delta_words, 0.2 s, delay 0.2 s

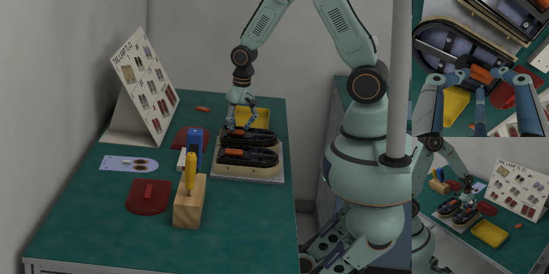R 158 782 1879, 0 100 1, -99 0 11, 42, tips 0 -29 146, 25 15 147, -25 15 146. Base. Camera 871, 3 40 91, 100 -6 0

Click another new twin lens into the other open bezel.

R left 30 down 1 away 4 ccw 1 open 1t500500500i500500500m500500500 B500500500
